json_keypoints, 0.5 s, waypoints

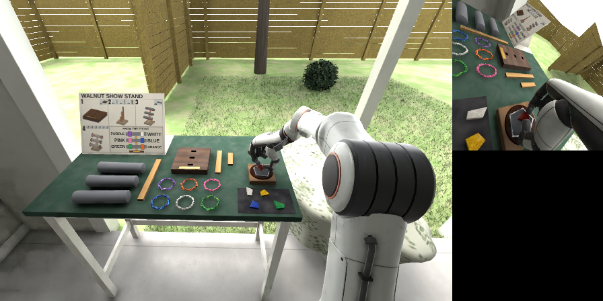R 711 39 52, 1 -1 -100, 71 70 0, 5, tips 25 47 155, 26 83 157, 9 63 89, -14 60 80, -31 60 73. Base. Camera 29 160 618, 81 4 -58, 5 -100 0
{"arm": {"points": [710.4, 40.4, 172.5, 702.3, 30.7, 52.5, 719.9, 48.0, 52.5], "thumb": [24.5, 46.7, 155.1], "index": [25.7, 82.6, 156.9], "middle": [9.0, 62.9, 89.2], "ring": [-14.0, 60.2, 79.8], "little": [-31.1, 59.7, 72.5]}, "base": [0.0, 0.0, 0.000]}

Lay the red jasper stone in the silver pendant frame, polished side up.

{"arm": {"points": [704.4, 45.2, 172.5, 700.7, 35.6, 52.5, 709.2, 53.9, 52.5], "thumb": [25.4, 56.8, 150.7], "index": [27.4, 72.8, 151.9], "middle": [9.0, 62.9, 89.1], "ring": [-14.2, 60.5, 79.7], "little": [-30.6, 59.6, 72.4]}, "base": [-0.2, 0.0, 0.000]}
